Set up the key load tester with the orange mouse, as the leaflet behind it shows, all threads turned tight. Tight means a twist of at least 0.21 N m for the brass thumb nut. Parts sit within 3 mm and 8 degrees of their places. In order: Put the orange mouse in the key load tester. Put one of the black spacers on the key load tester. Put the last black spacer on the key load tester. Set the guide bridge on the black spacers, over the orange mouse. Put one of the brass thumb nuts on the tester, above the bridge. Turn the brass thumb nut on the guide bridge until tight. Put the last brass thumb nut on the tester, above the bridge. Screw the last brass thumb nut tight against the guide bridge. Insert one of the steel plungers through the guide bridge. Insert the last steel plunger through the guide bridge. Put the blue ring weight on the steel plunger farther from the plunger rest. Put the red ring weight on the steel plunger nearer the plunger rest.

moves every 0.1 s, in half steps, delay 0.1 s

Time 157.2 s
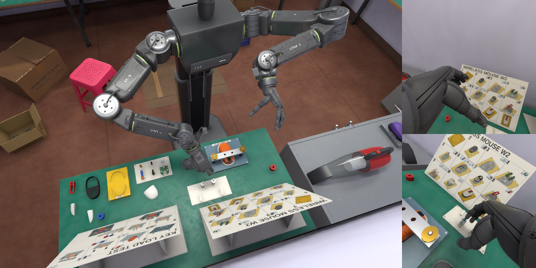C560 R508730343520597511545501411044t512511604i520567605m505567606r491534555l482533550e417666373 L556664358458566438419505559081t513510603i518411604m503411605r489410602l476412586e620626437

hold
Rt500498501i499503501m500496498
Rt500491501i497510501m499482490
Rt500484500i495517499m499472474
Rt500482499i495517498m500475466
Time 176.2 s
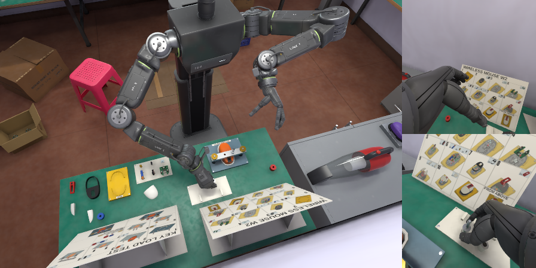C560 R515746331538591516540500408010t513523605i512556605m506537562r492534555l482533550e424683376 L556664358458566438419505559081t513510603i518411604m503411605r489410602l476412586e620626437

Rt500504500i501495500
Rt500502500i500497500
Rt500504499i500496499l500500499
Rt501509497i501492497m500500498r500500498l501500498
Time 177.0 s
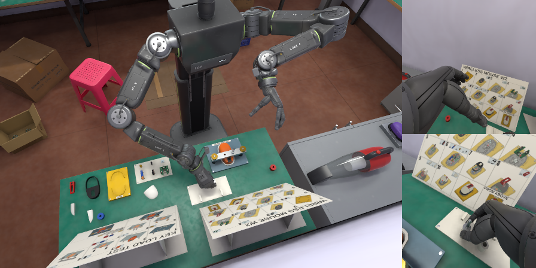C560 R515745331538591516540500408005t513526604i513552605m506537559r492534553l483533548e424683376 L556664358458566438419505559081t513510603i518411604m503411605r489410602l476412586e619626437

R520440483m500500497r500500498l500500498e516470476
R539442463e538474467
R561450439m500500497r500500498l500500498
R569460447
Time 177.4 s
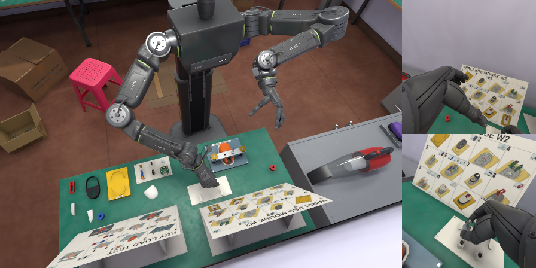C560 R521735324538591516540500408005t513526604i514552605m506537556r492533551l483533546e429678371 L556664358458566438419505559081t513510603i518411604m503411605r489410602l476412586e619626437

R565464480m500500498r499500498l500501498
R545468530
R518474578
R501478609m500501499r500501499l500501499
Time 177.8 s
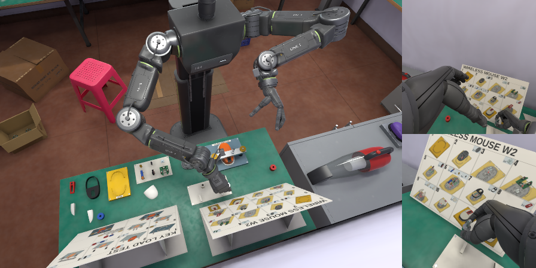C560 R531730324537591516540500408005t513526604i514552605m506537554r492533549l482534544e434678368 L557665358458566438419504559081t513510603i518411604m503411605r489410602l476412586e620626437

R494482621500500500500e466508517
R494484619e471506515
R494486615
R496492602r500501499
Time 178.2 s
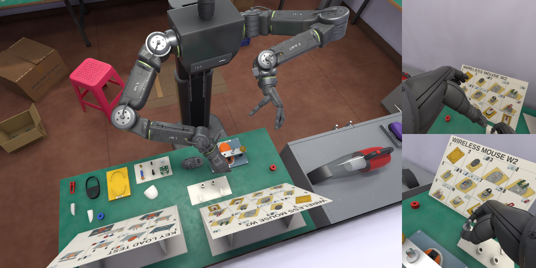C560 R530726345537591516540499408006t513526604i514552605m506538553r492534548l482535543e429680372 L556664358458566438420505559081t513510603i518411604m503411605r489410602l476412586e620626437

R495500585
R496508562
R498512534
R499512517
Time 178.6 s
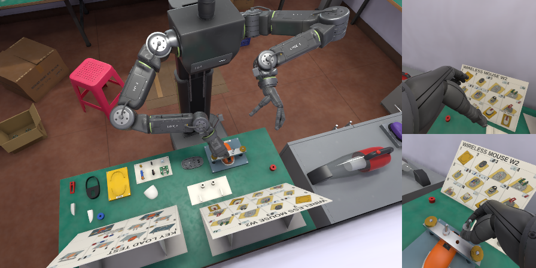C560 R529727360537591516540500408006t513526604i514552605m506538553r492535547l482535543e427683374 L556664358458566438420505559081t513510603i518411604m503411605r489410602l476412586e620626437

R500508508
R499504504
hold
hold
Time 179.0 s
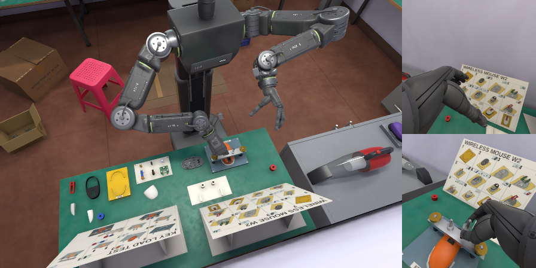C560 R529728361537591516540500408006t513526604i514552605m506538553r492535547l482535543e427684374 L556664358458566438419505559081t513510603i518411604m503411605r489410602l476412586e620626437

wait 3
R501502502
R501504504499500498500
R499508504501500497500t502510497r500501500
R499508504501500496500
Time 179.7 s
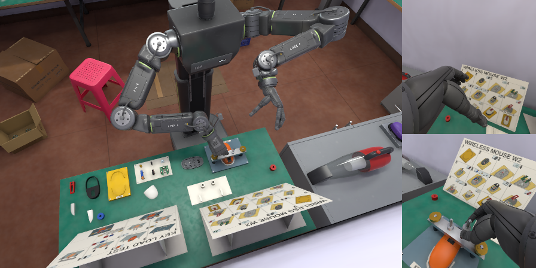C560 R529729361538591516540500408006t513526604i514552605m506538553r492535547l482535543e427685375 L556664358458566438419505559081t513510603i518411604m503411605r489410602l476412586e619626437

R499508503
R499508503
R499510503
R499510503
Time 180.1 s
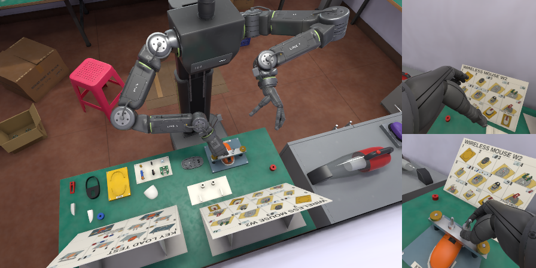C560 R529731361539590517540500408006t514527604i514552605m506538553r492536547l482535543e426685376 L556664358458566438419505559081t513510603i518411604m503411605r489410602l476412586e619626437

R501510502
R501510502
R501510502
R499510503
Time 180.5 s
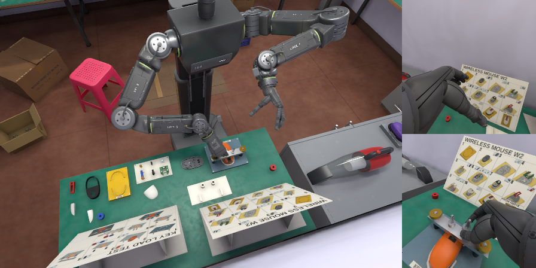C560 R529733361539590517540500408006t514527604i514552605m506538553r492536547l482535543e427686376 L556664358458566438419505559081t513510603i518411604m503411605r489410602l476412586e619626437

R499510503
R499510503
R501510502
R501510502
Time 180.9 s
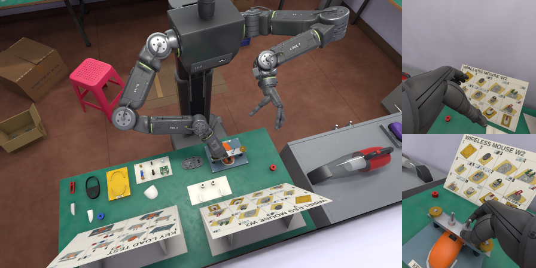C560 R529735361539590517540500408006t514527604i514552605m506538553r492536547l482535543e427687377 L556664358458566438419505559081t513510603i518411604m503411605r489410602l476412586e619626437

R499510503
R499508503
Re503496497
R501502502
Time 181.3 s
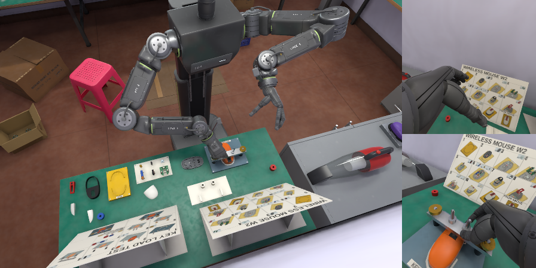C560 R529737361539590517540500408006t514527604i514552605m506538553r492536547l482535543e427688377 L556664358458566438419505559081t513510603i518411604m503411605r489410602l476412586e620626437

hold
hold
Rt501508498i501491497
Rt500504499i500496499
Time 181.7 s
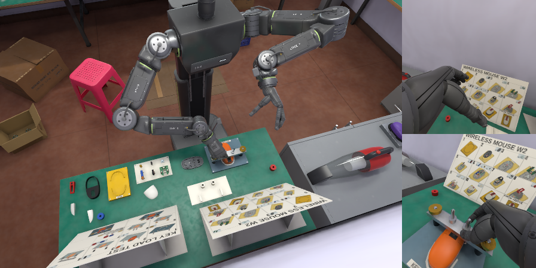C560 R529737361539590517540500408006t514527604i514552605m506538553r492536547l482535543e427687377 L556664358458566438419505559081t513510603i518411604m503411605r489410602l476412586e620626437

Rt499500500i500501500
Rt500499500
Rt500498500i500501500
Rt500498500i500502500
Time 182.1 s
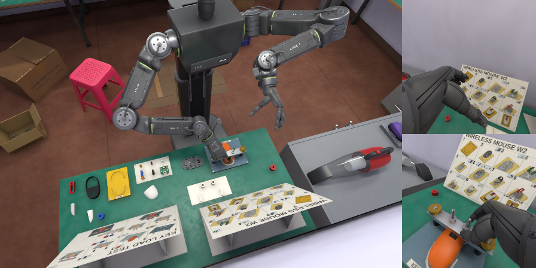C560 R529737361539590517540500408008t514525604i513554606m506538553r492536547l482535543e427688377 L556664358458566438419505559081t513510603i518411604m503411605r489410602l476412586e620626437

Rt500497500i500503500
Rt500492500i500508500m500499504r500499503l500499503
Rt499493500m500500505
Rm500500505r500497504l501498503
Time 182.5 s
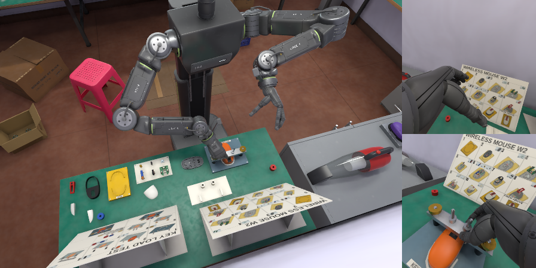C560 R529737361539590517540500408015t514520604i513559606m506537555r492535549l482534544e427688377 L556664358458566438419505559081t513510603i518411604m503411605r489410602l476412586e620626437

Ri499502500m500500505r500499505l500499504
hold
Rt500499500m500499503
Rr500500502l500500501
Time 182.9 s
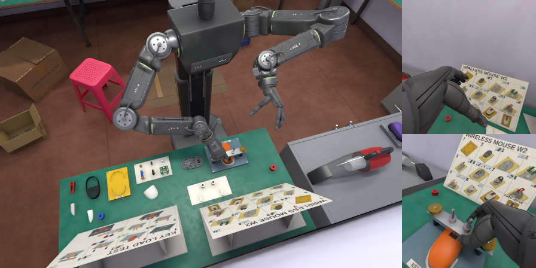C560 R529737361539590517540500408020t513516604i512563606m506536562r492534555l482533549e427688377 L556664358458566438419505559081t513510603i518411604m503411605r489410602l476412586e620626437

Rl501500501
R498498501
R498496501
hold
hold
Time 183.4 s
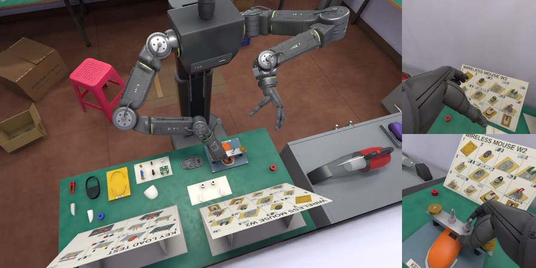C560 R529737361539590517540500408020t513516604i512563606m506536562r492534555l482533550e427687377 L556664358458566438419505559081t513510603i518411604m503411605r489410602l476412586e620626437

hold
R491480499t500497500i500503500
R479462494500502500500t500494500i500506500
R458452486500506500500
R438458476500510500500
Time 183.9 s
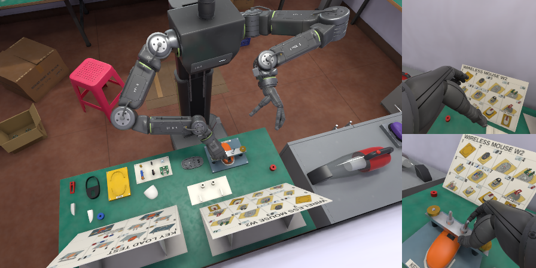C560 R527733360539590516539500408026t513513604i512566606m506536562r492534555l482533550e423684377 L556664358458566438419505559081t513510603i518411604m503411605r489410602l476412586e620626437

R415478464500516500500
R399496458500520500500t500499500
R391508454501524502500e430456537
R389510455501524502500e435454539
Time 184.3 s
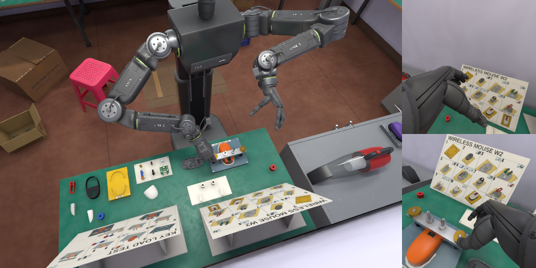C560 R508729352541590512527500404029t513510604i512568606m506536562r492534555l482533550e410676382 L556664358458566438420505559081t513510603i518411604m503411605r489410602l476412586e620626437

R391510453501526502500e443456539
R391512454500526500500e448458541
R391512454498526501500
R389512455499524503500
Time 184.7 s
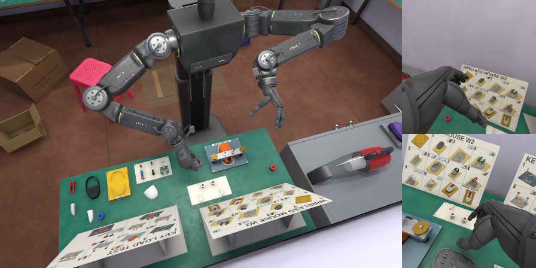C560 R488732342542590505511500401029t513510604i512568606m506536562r492534555l482533550e400668390 L556664358458566438420505559081t513510603i518411604m503411605r489410602l476412586e620626437

R391510454499524503500
R391510453501524502500
R391510453500526500500
R391510454500526500500
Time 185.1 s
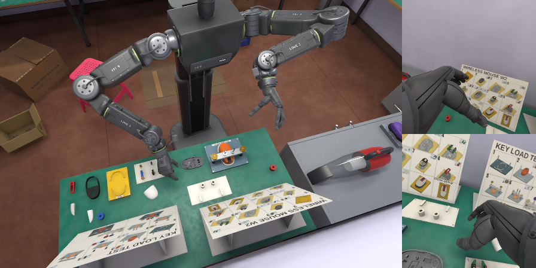C560 R470734334542591499498500400029t513510604i512568606m506536562r492534555l482533550e394662396 L556664358458566438420505559081t513510603i518411604m503411605r489410602l476412586e620626437

R391510454499526503500
R391512454499526503500
R391510454499524503500
R391510454500524500500
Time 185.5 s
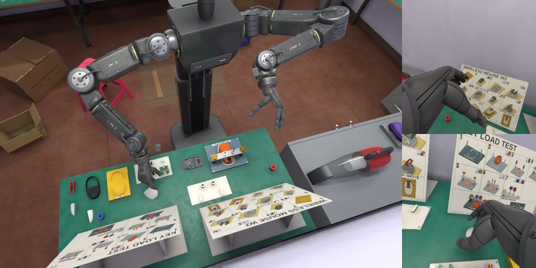C560 R450736325541591492482500402029t513510604i512568606m506536562r492534555l482533550e392658400 L556664358458566438420505559081t513510603i518411604m503411605r489410602l476412586e620626437

R391510454500526500500
R391510454501526502500
R393510454499526503500
R393510454499526503500
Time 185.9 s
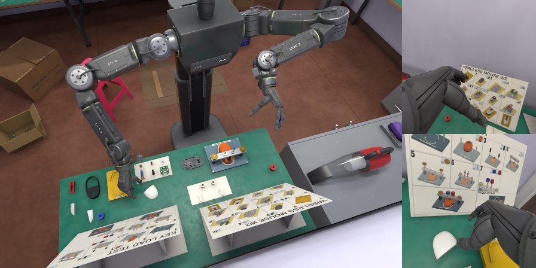C560 R427739315539591486465501406029t513510604i512568606m506536562r492534555l482533550e392657400 L556664358458566438419505559081t513510603i518411604m503411605r489410602l476412586e620626437

R393510454501526502500
R393508454501526502500
R393508454501526502500
R393508454499524503500
